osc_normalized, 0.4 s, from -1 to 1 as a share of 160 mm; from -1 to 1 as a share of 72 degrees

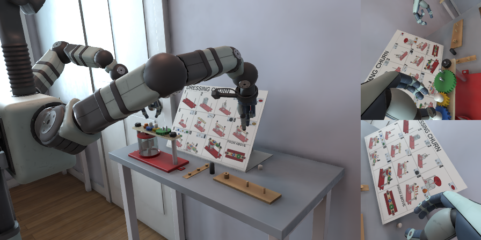R 562 -401 187, 3 1 -100, 88 47 3, 28, tips 13 19 104, 20 59 105, 5 60 105, -8 34 56. L 470 -38 190, 4 -3 -100, -74 67 -5, 24, tips 12 -21 104, 20 -57 105, 5 -58 105, -8 -35 50. Base. Camera -184 -902 469, 66 70 -27, 72 -69 -7

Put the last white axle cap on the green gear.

[0.401, -0.035, -0.231, 0.004, -0.010, -0.300, 0.31, 0.000, 0.000, 0.000, 0.000, 0.000, 0.000, 0.000, 0.000, 0.000, 0.000, 0.000, 0.000, -0.073, 0.589, 0.069, 0.006, 0.005, -0.122, 0.39, 0.000, 0.000, 0.000, 0.000, 0.000, 0.000, 0.000, 0.000, 0.000, 0.000, 0.009, 0.028, 0.000, 0.000, 0.000]
